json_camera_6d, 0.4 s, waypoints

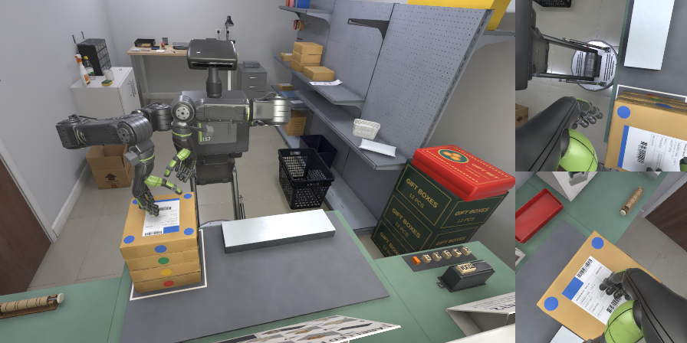R -269 88 750, 61 61 51, -76 64 14, 81, tips 15 -1 124, 21 95 125, 4 95 125, -12 95 122, -27 96 107. L -266 14 838, -44 89 -5, -26 -18 -95, 80, tips 15 0 124, 21 -95 126, 4 -94 125, -13 -95 122, -28 -95 107. Base. Camera 1612, 6 -82 -57
{"right": {"position": [-0.269, 0.088, 0.750], "rotation": [0.240, 0.465, -0.852, -0.756, 0.640, 0.137], "gripper": 0.081, "thumb": [0.015, -0.001, 0.124], "index": [0.021, 0.095, 0.125], "middle": [0.004, 0.095, 0.125], "ring": [-0.012, 0.095, 0.122], "little": [-0.027, 0.096, 0.107]}, "left": {"position": [-0.266, 0.014, 0.838], "rotation": [0.856, 0.408, -0.317, -0.262, -0.185, -0.947], "gripper": 0.080, "thumb": [0.015, 0.000, 0.124], "index": [0.021, -0.095, 0.126], "middle": [0.004, -0.094, 0.125], "ring": [-0.013, -0.095, 0.122], "little": [-0.028, -0.095, 0.107]}, "base": [0.000, 0.000, 0.000]}

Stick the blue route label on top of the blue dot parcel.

{"right": {"position": [-0.274, 0.098, 0.776], "rotation": [0.241, 0.469, -0.850, -0.756, 0.640, 0.139], "gripper": 0.080, "thumb": [0.015, -0.001, 0.125], "index": [0.021, 0.094, 0.126], "middle": [0.004, 0.095, 0.125], "ring": [-0.012, 0.095, 0.122], "little": [-0.027, 0.096, 0.107]}, "left": {"position": [-0.245, 0.000, 0.838], "rotation": [0.790, 0.398, -0.466, -0.420, -0.201, -0.885], "gripper": 0.080, "thumb": [0.015, 0.000, 0.125], "index": [0.021, -0.095, 0.126], "middle": [0.004, -0.094, 0.126], "ring": [-0.013, -0.095, 0.122], "little": [-0.028, -0.096, 0.107]}, "base": [0.000, 0.000, 0.000]}
